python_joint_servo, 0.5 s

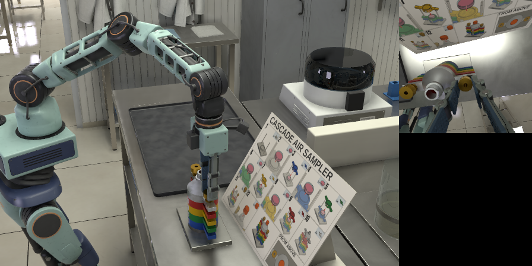R joints 45 58 -58 62 47 82 102, 240 -591 174, 1 1 -100, -26 -97 -1, 29. Torso joints 413. Base. Camera -413 -1474 910, 51 72 -47, 81 -58 -1
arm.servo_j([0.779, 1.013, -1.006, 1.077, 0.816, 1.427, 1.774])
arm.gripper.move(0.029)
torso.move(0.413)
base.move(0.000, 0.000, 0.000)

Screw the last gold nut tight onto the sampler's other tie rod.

arm.servo_j([0.743, 1.077, -1.145, 1.078, 0.945, 1.481, 2.672])
arm.gripper.move(0.044)
torso.move(0.414)
